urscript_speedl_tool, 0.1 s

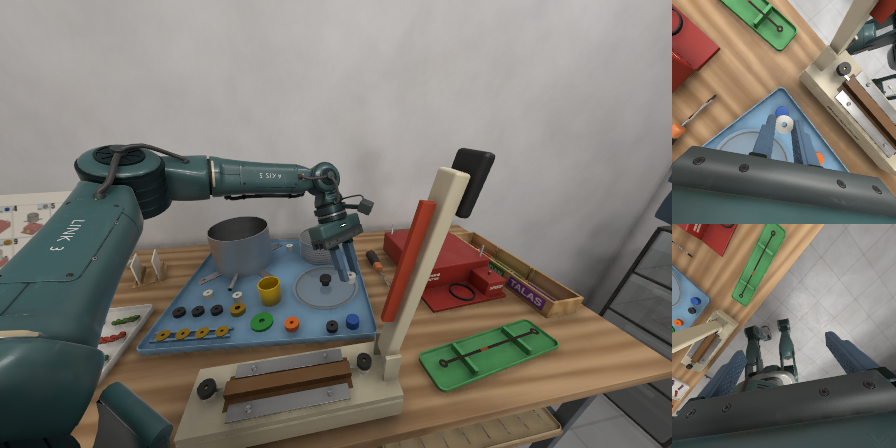R 318 62 135, 0 100 0, 91 0 -42, 110. L 28 304 399, 28 91 -30, -71 -1 -70, 23. Base. Head 25 25. Camera 1287, 0 42 91, 100 0 0

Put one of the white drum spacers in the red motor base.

speedl(in_tool([0.000, 0.000, 0.000, 0.00, 0.00, 0.00]), a=5) # right
rq_move(0) # right
speedl(in_tool([0.151, -0.193, -0.101, 0.57, 0.01, -1.17]), a=5) # left
rq_move(255) # left
set_base([0.000, 0.000, 0.00])
set_head([0.00, 0.00])
